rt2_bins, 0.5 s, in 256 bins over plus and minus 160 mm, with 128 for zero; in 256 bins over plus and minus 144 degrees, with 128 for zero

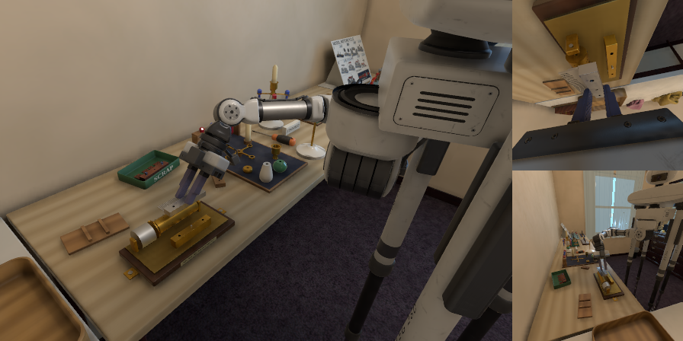R 600 -34 906, 23 63 -74, -94 34 0, 22. Base. Camera 277 458 1348, 25 -81 -54, -95 -32 5

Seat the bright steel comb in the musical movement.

0 108 150 105 128 128 128 255 128 128 128
